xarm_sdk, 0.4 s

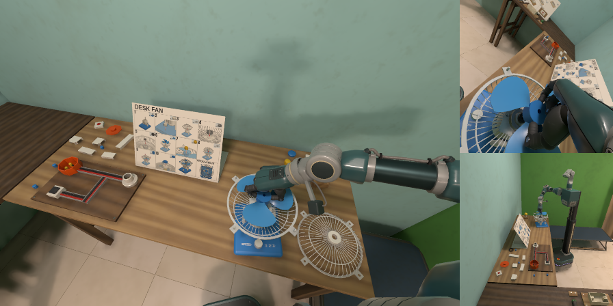R 377 -170 208, 5 2 -100, 37 93 3, 24, tips 16 20 107, 16 73 108, 6 45 63, -10 43 56, -22 42 51. Base. Camera 129 -20 726, 65 -12 -75, -19 -98 0
arm.set_servo_cartesian([376.8, -169.8, 208.3, 178.0, 2.4, 158.5])
arm.set_gripper_position(215)
arm.move_thumb(16.1, 19.6, 107.1)
arm.move_index(16.4, 73.3, 107.7)
arm.move_middle(6.3, 44.5, 63.3)
arm.move_ring(-10.1, 42.8, 55.9)
arm.move_little(-21.9, 41.6, 51.2)
base.move(0.0, 0.0, 0.0)

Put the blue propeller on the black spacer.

arm.set_servo_cartesian([376.0, -170.3, 203.0, 178.0, 2.4, 158.5])
arm.set_gripper_position(81)
arm.move_thumb(16.2, 24.8, 105.9)
arm.move_index(17.2, 68.0, 105.8)
arm.move_middle(6.2, 44.5, 63.4)
arm.move_ring(-10.3, 42.9, 55.5)
arm.move_little(-21.2, 40.7, 52.1)
